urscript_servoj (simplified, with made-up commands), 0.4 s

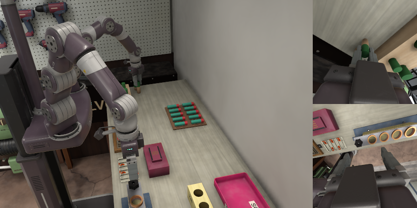R joints 47 23 -5 118 0 44 -47, 305 -450 224, 0 0 -100, 0 -100 0, 94. L joints 37 41 22 81 0 36 -96, 421 457 72, 0 0 -100, -86 -51 0, 23. Torso joints 759. Base. Camera 302 -1106 843, 13 85 -52, 98 -18 -6
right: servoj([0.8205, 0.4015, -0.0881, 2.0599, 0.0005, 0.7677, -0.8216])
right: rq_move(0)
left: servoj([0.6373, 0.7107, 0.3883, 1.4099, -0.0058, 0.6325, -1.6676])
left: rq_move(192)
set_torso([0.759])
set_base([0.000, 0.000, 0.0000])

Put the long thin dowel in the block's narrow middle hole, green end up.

left: servoj([0.6349, 0.6970, 0.3877, 1.4191, -0.0057, 0.6375, -1.6655])
left: rq_move(255)
set_base([0.000, 0.000, -0.0001])
